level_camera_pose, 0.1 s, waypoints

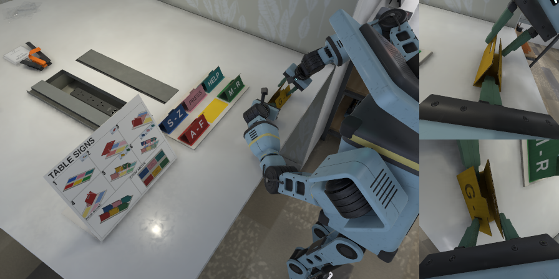R 338 1092 1207, -36 90 26, -73 -44 51, 44. L 281 1126 1134, 48 48 73, 83 0 -55, 0. Base. Camera 1141, 0 77 64, 100 0 0
R585773552464590526427456551044 L570781533548548573583500445000 B500500500

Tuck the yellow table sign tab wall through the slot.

R585773552464589526427455551034 L570784533548550572583500445000
